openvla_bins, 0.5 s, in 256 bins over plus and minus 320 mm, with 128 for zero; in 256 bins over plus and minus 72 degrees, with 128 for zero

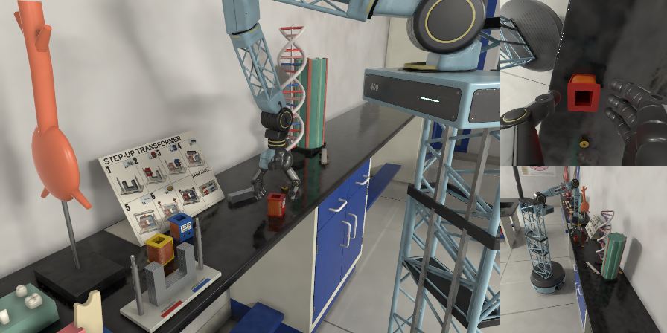R 93 99 1251, 2 94 34, -95 -9 29, 84, tips 0 -55 176, 30 52 178, 0 52 178, -30 52 178. Base. Camera 594, -2 -94 -34

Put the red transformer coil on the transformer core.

128 136 131 128 128 128 140 128 128 128 128 128 128 128 128 128 128 128 128 128 128 128
